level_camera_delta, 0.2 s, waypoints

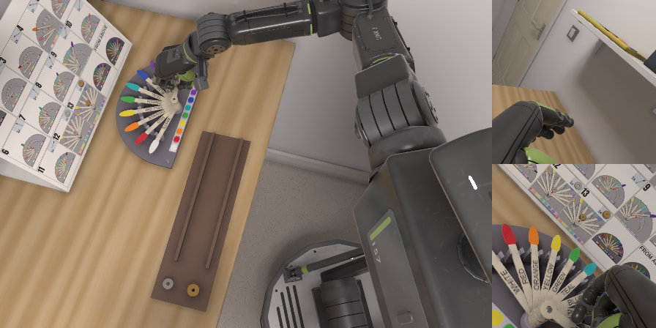R -176 986 592, 1 100 0, -100 1 7, 0, tips 18 36 106, 19 56 108, 7 45 63, -10 43 56, -22 42 51. L -168 623 -102, -80 35 48, 51 -3 86, 96, tips 15 12 123, 21 -106 124, 4 -106 125, -13 -107 122, -28 -104 102. Base. Camera 1035, -1 93 37, 100 1 0

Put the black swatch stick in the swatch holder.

R500500500t500508497i502492496m500500500r500500500l500500500 L500500500 B500500500
